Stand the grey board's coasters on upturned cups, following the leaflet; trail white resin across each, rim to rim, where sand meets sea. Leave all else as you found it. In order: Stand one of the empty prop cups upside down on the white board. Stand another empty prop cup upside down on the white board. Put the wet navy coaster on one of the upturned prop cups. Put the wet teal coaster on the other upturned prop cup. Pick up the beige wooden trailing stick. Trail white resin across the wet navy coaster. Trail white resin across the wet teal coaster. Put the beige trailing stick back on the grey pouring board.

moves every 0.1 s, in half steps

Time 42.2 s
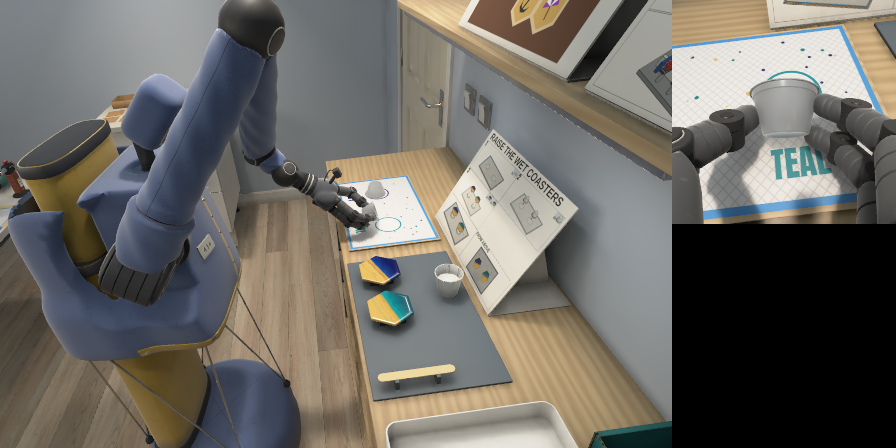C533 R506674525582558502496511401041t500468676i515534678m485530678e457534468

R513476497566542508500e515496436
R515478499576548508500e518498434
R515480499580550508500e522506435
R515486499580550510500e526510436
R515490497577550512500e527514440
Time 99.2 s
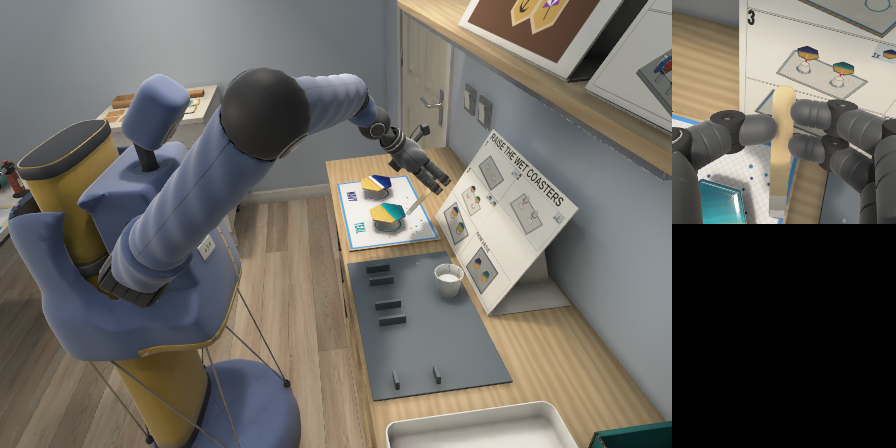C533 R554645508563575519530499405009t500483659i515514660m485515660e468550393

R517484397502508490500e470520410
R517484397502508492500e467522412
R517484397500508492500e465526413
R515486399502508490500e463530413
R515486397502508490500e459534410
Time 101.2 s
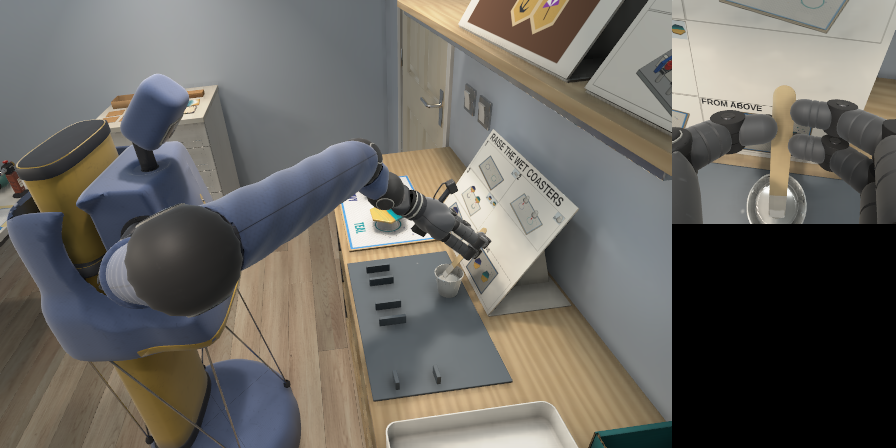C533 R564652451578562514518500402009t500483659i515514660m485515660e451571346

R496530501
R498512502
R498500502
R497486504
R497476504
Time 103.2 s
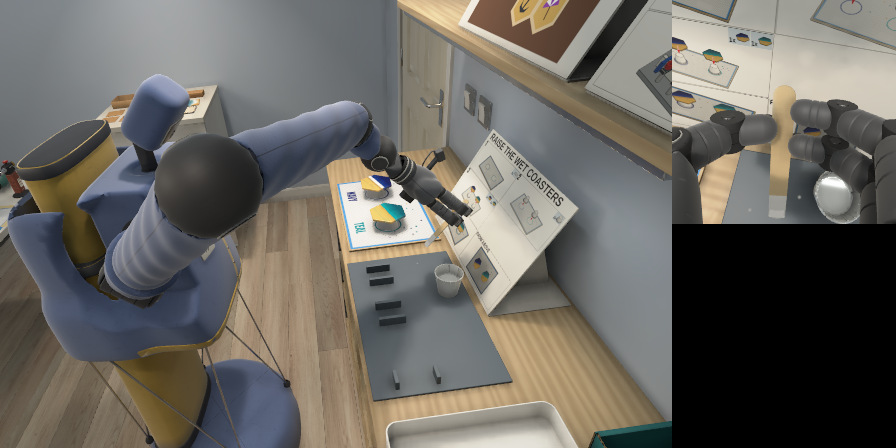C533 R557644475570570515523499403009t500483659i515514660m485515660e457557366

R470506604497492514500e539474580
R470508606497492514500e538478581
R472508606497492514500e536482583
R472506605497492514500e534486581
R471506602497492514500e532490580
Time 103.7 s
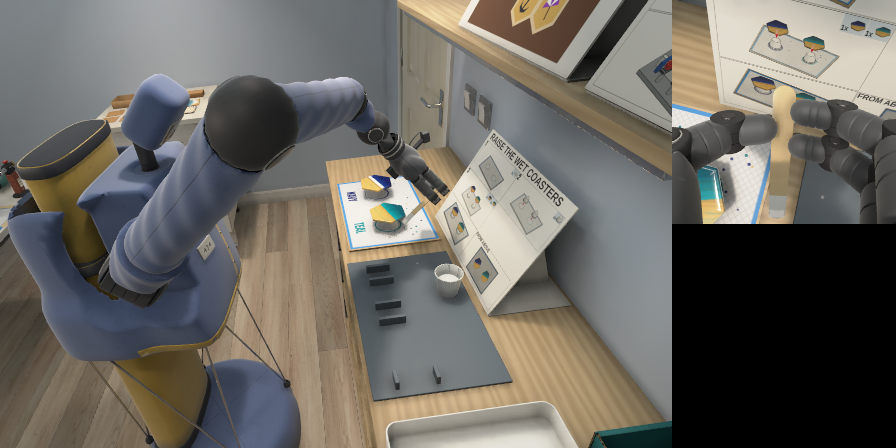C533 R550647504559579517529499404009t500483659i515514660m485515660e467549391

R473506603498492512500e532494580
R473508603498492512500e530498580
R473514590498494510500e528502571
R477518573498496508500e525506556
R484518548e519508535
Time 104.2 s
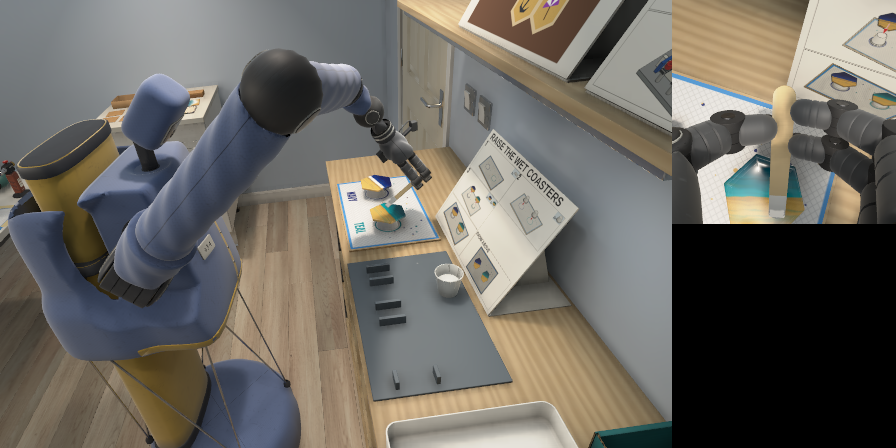C533 R543651529550585518535499406009t500483659i515514660m485515660e474548413

R488514526
R494506511
R495500505
R497498504
hold
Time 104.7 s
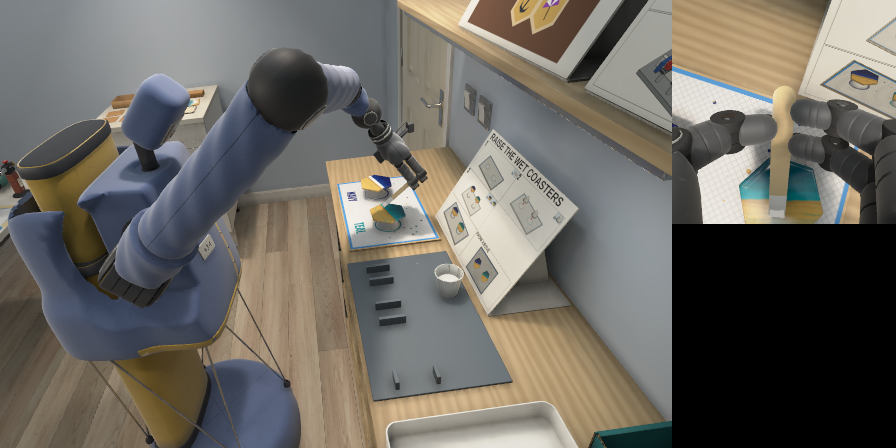C533 R541653532549585518535500406009t500483659i515514660m485515660e475548416

hold
hold
R502506502
R507514504
R511518506
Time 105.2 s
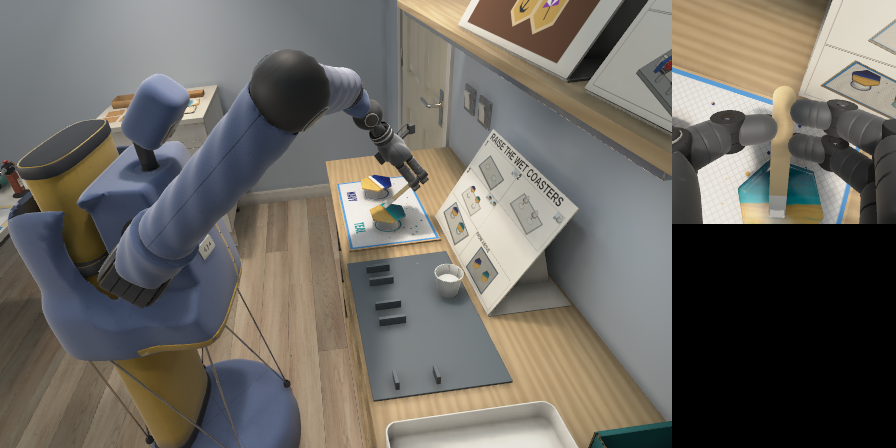C533 R542655532549585518535500406009t500483659i515514660m485515660e476549416

R509516506
R503510505
R498506508
R493502513
R492500517
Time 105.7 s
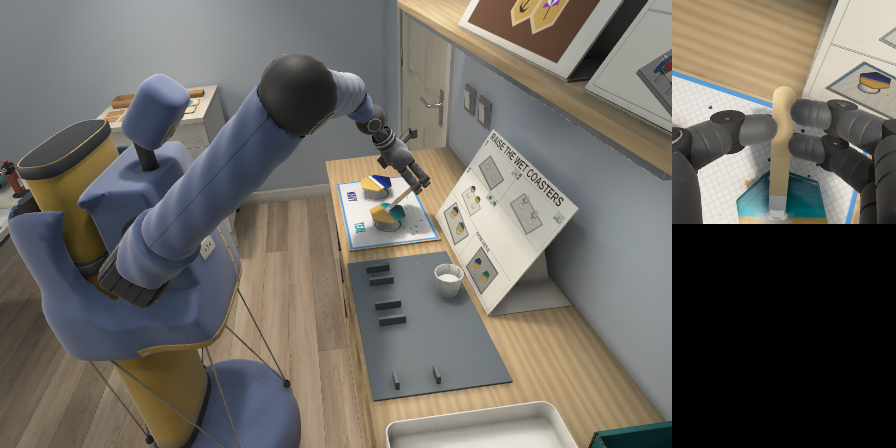C533 R544658534549585518535500406009t500483659i515514660m485515660e478551418

R492498519
R492498521
R490498520
R490498518
R492498519
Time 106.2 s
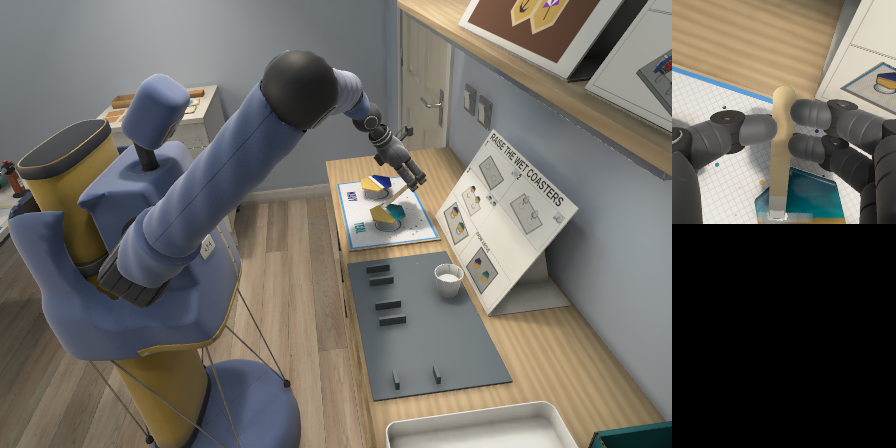C533 R542658538549585518535500406009t500483659i515514660m485515660e479551423

R492498519
R492500521
R492500521
R492498519e500498512
R490498518e500498512
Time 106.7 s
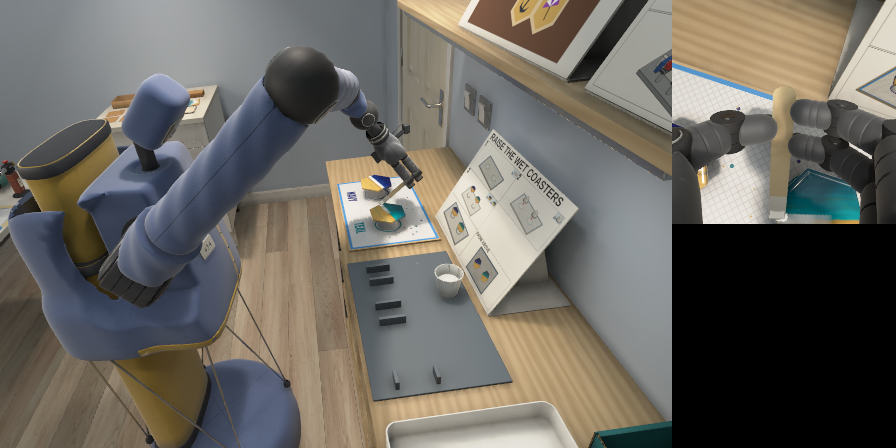C533 R540659543549585518535499406009t500483659i515514660m485515660e479550427

R490498518e503502513
R492498519e503502513
R495490515e498498508
R496476507
R499460494500500498500
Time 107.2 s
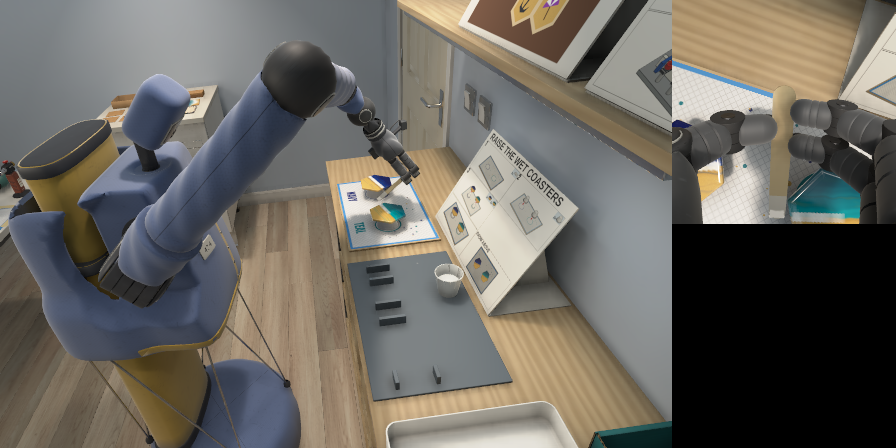C533 R539656547550585518535499406009t500483659i515514660m485514660e478549431

R505454477503502496500
R513464446503504495500
R519478418502504492500
R522484404502504490500e481498414
R524486403502506490500e479500416
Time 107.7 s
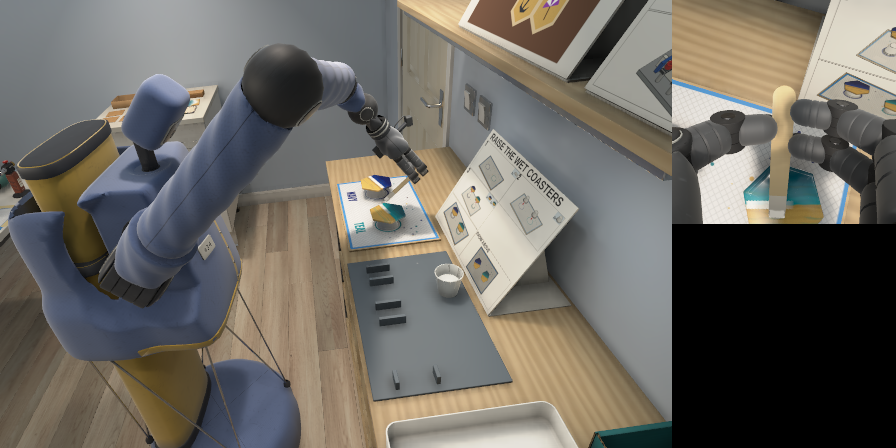C533 R543648530555581519532500405009t500483659i515514660m485514660e472546413

R524486405500506490500e481506416
R523486407500506490500e479512414
R522486404502506490500e475514413
R522484402502506490500
R522484404502506490500
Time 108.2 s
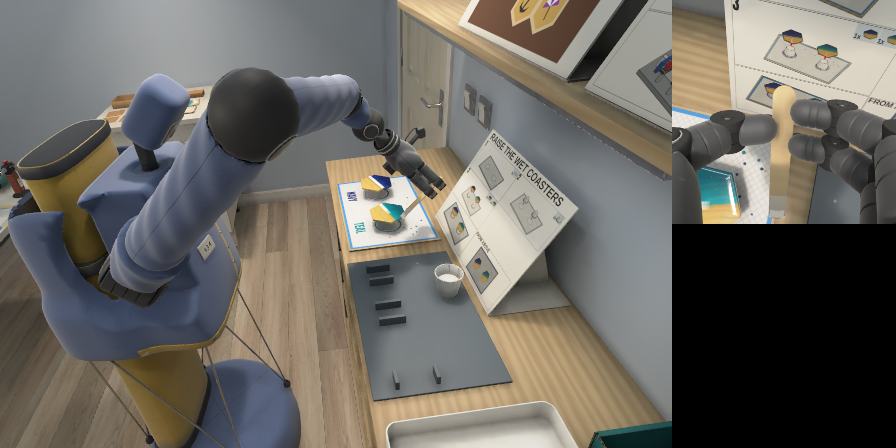C533 R550645503563575517527499404009t500483659i515514660m485514660e465549389

R524486405502506490500e472524417
R524486405502508490500e468524418
R523486407502506488500e468530416
R521486406502506488500e467534415
R522484404502506490500e464538417
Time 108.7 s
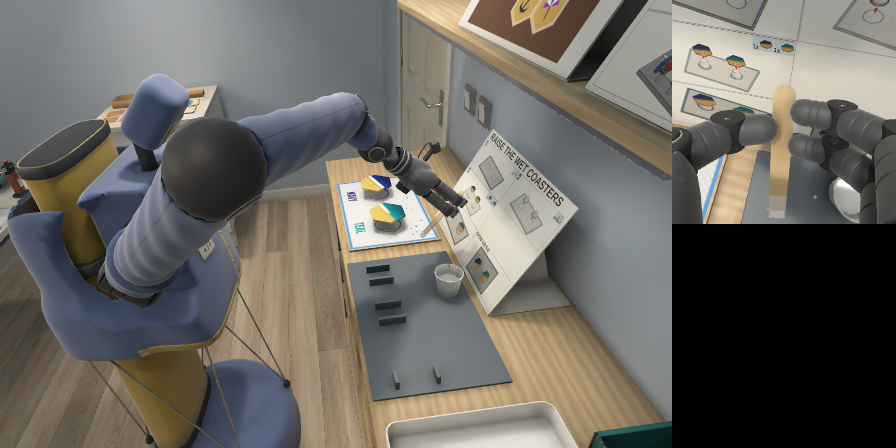C533 R557641476571568516522500402009t500483659i515514660m485514660e456556366

R524484405502506490500e462542419
R523488409502506490500e463544423
R518500424502504490500e471544433
R512512443502504492500
R506518471
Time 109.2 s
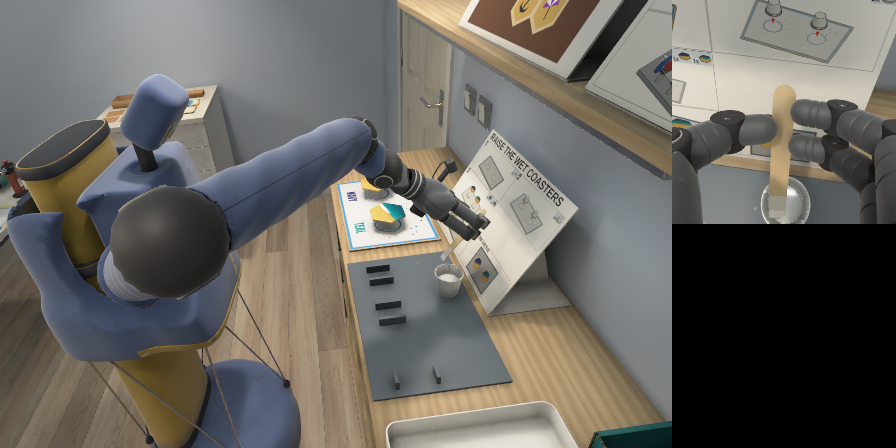C533 R563640453577562515518501402009t500483659i515514660m485514660e447566347

R502518492
R497510504
hold
R498496502
hold
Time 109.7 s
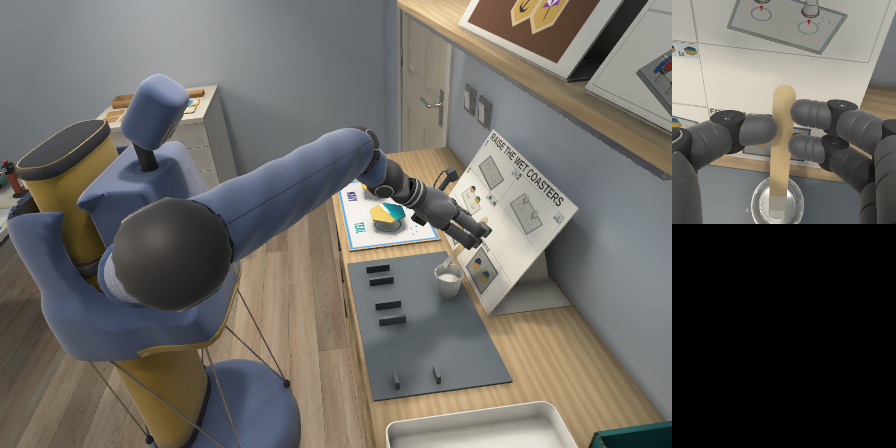C533 R563643452578562514518501402009t500483659i515514660m485514660e447568346

hold
hold
R499496504
hold
hold
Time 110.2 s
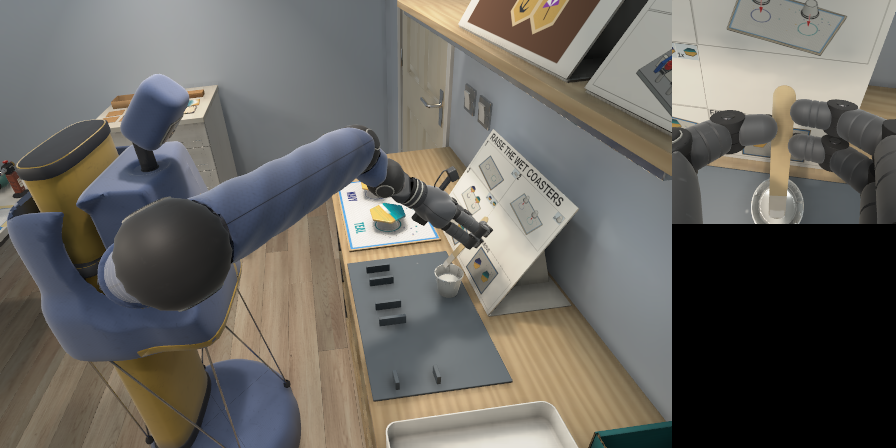C533 R564643452578562514517501402009t500483659i515514660m485514660e448568346

hold
R498504502
R497512504
R499526504
R500538502
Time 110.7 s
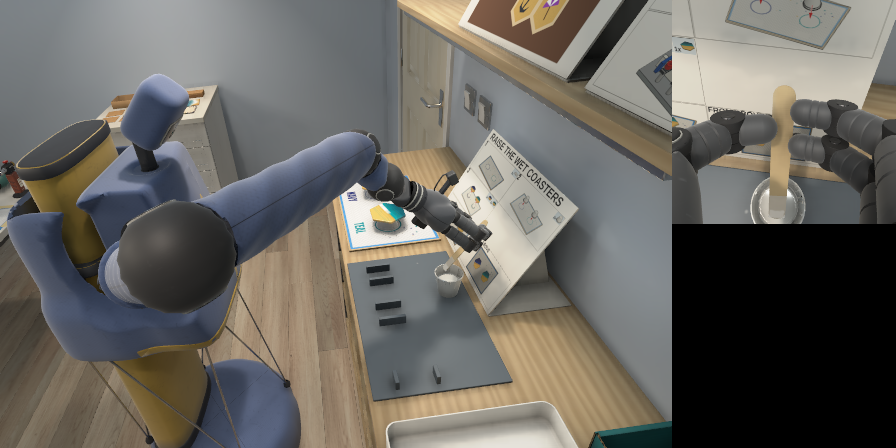C533 R564647452578562514517501402009t500483659i515514660m485514660e449570346

R500544502e513522495
R498542502
R497530504
R497516504
R498506502
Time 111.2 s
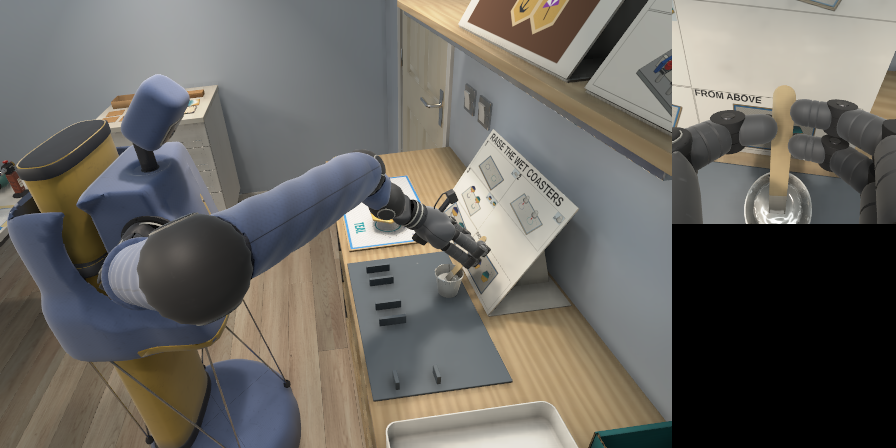C533 R564657452578562514517501402009t500483659i515514660m485514660e452573346

R498498502
R498486502
R497476504
R497474504
R498476502
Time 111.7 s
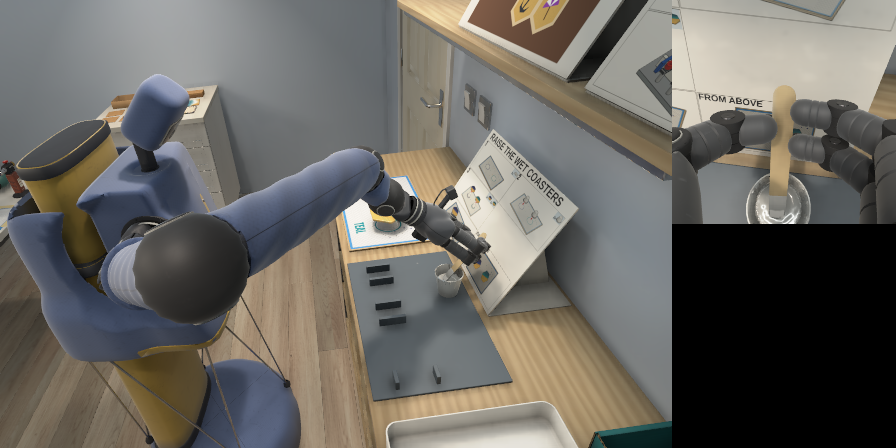C533 R564653452578561514518501402009t500483659i515514660m485514660e451573346

R500478502
R500478502
R498478502e492492498
R498478502
R497478504
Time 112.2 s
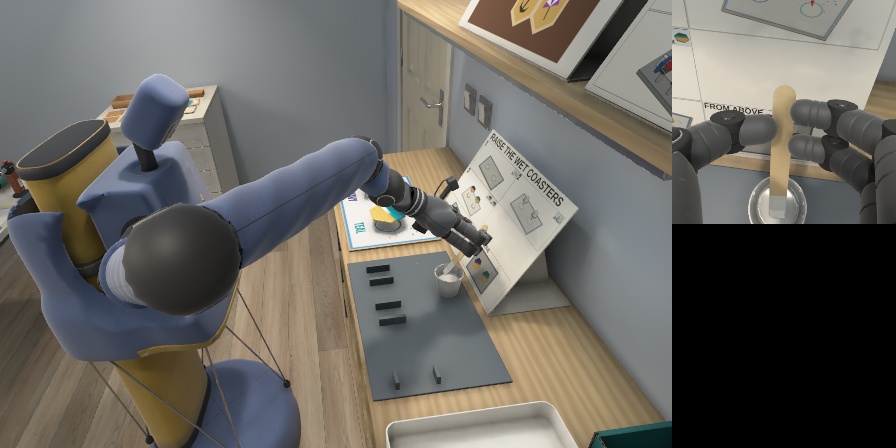C533 R564648452578561514518501402009t500483659i515514660m485514660e449570346

R497478504
R495472515498498502500
R491470533497498504500
R483482562496496507500e519470545
R476498587496494511500e532464564
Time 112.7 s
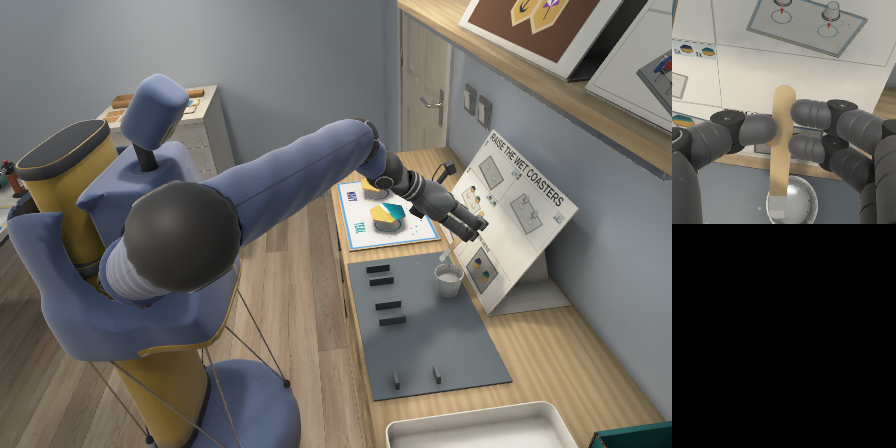C533 R562643459575564515519500402009t500483659i515514660m485514660e451564352

R473506601498494512500e537462575
R472506605498494512500
R472506605495494513500
R472508605495492513500e540474584
R470508606497492514500e536478581
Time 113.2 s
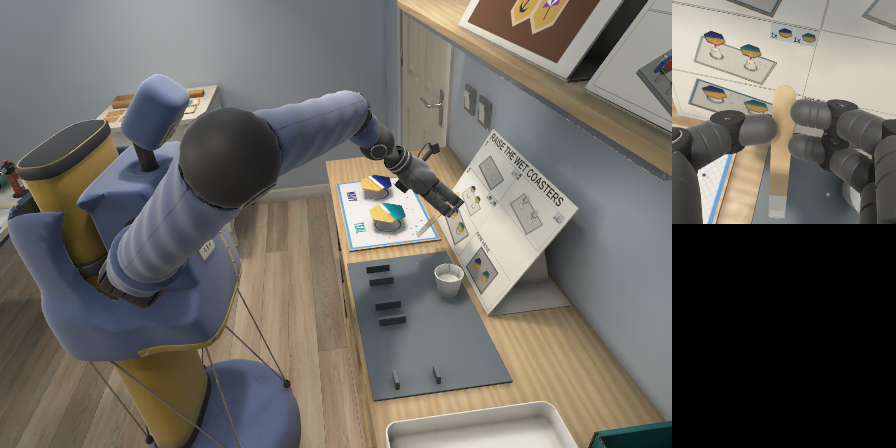C533 R555646486566573516525498403009t500483659i515514660m485514660e461554376

R470506606497492514500e536482581
R472506605497492514500e534486581
R472508605497492514500e532490582
R470506604497492514500e530494582
R471508602497492514500e530498582
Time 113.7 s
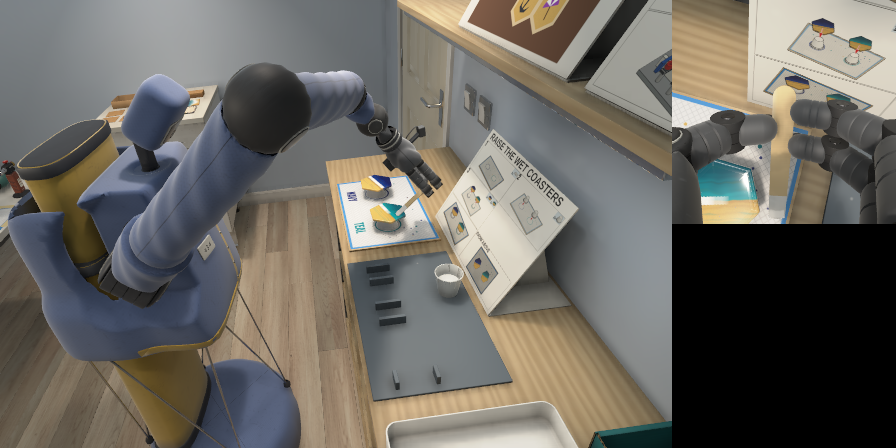C533 R547648515555582518532499405009t500483659i515514660m485514660e470548401

R473514590498494510500e528502571
R477520573499496506500e525506556
R484518548e519508535
R488514526e515508517
R493506513e509506504
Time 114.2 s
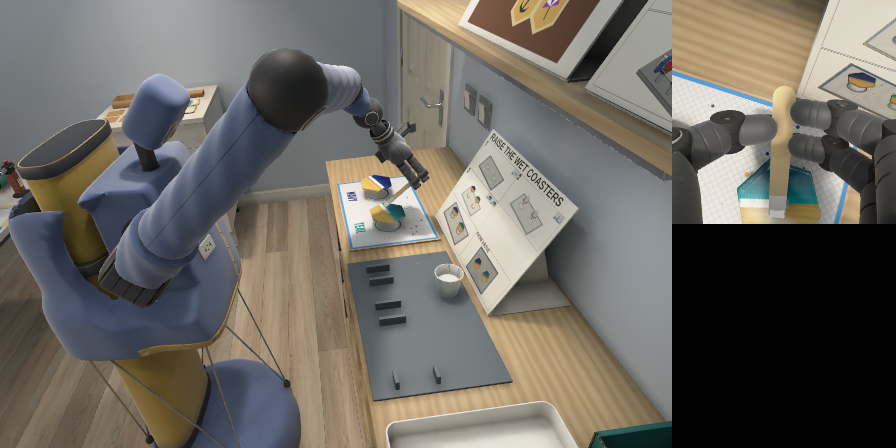C533 R542653532550585518535500406009t500483659i515514660m485514660e475549416

Re505506497
R498498502502500500500
hold
R500498502
R501504506
